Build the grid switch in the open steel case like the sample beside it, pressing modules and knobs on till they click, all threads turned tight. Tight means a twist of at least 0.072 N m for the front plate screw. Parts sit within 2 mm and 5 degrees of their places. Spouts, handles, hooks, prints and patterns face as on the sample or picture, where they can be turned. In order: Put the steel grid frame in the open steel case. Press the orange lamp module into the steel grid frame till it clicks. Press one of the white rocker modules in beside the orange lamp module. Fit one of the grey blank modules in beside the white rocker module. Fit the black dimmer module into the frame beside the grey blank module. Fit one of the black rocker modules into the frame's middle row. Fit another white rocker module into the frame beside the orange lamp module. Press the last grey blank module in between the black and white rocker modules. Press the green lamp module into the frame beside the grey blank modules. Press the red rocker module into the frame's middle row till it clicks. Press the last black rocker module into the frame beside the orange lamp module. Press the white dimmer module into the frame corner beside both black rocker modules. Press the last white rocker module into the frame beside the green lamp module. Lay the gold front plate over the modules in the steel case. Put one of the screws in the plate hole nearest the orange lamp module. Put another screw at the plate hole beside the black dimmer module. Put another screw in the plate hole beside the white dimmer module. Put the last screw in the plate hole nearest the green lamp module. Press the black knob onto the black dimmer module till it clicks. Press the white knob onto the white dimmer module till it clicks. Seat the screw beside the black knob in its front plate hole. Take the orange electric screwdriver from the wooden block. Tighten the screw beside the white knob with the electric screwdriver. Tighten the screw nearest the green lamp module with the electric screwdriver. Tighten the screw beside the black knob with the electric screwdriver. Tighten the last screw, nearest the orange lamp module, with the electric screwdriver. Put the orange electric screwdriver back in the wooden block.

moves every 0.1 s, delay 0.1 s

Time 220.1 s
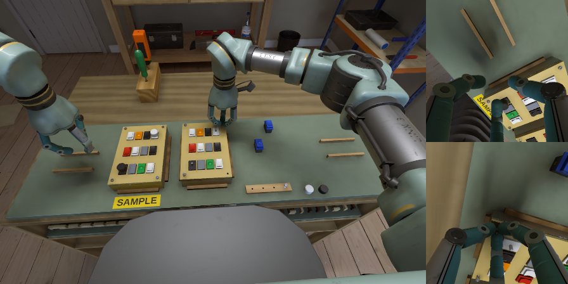C552 R506625365500600500486500401007t500488646i510505647m490505647e565559327 L410607327500600500493500600037t500527646i523486647m477486647e366545272 E496552

Rt500496500i504502500m497502500
R501499499t500493500i508505500m492505500
Ri508505500m492505500
Ri505503500
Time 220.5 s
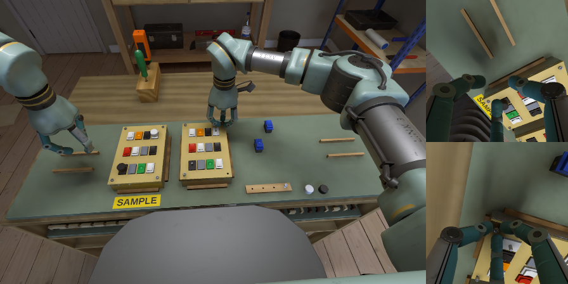C552 R506625365500600500486500401019t500482646i515508647m485508647e565559327 L410607327500600500493500600037t500527646i523486647m477486647e366545272 E496552

Ri501501500m498501500
hold
Rm501500500
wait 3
R501497499
R501494499
